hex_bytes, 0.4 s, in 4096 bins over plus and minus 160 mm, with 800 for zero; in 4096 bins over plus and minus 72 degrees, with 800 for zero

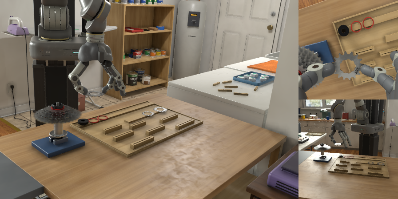R -167 361 1103, 1 100 0, 88 -1 47, 52, tips 0 -39 163, 30 97 175, 0 36 167, -30 95 176. Base. Camera 529, 2 32 95, 100 -7 0

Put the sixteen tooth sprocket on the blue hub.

69632F6FC7FC8095ACC1F8008008008007E0802800800800800800800800800800
